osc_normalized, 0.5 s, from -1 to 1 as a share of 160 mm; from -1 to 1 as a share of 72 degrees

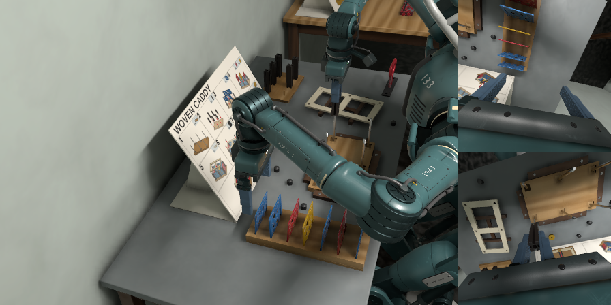R 345 -60 170, 0 0 -100, 1 100 0, 18. L 418 399 215, 0 0 -100, 0 100 0, 110. Base. Camera 141 1118 954, 32 -70 -63, -93 -36 -8

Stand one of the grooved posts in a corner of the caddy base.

[0.000, 0.000, -0.168, 0.000, 0.000, 0.000, 1.00, 0.000, 0.000, 0.000, 0.000, 0.000, 0.000, -1.00, 0.000, 0.000, 0.000]
